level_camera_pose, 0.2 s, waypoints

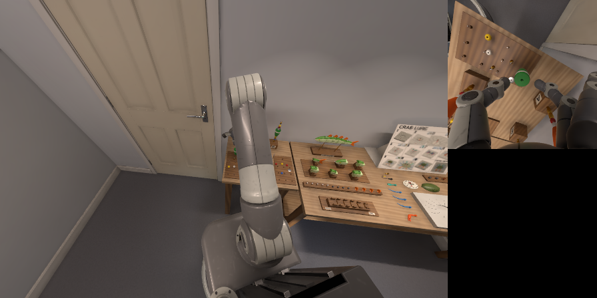R 86 770 657, 0 100 0, -31 0 95, 49, tips 0 -37 176, 30 124 157, 0 35 178, -30 125 157. Camera 871, 0 77 64, 100 0 0
R522692414500600500469500595049t500500500i500500500m500500500r500500500

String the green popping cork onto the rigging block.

R522696414500600500469500595049
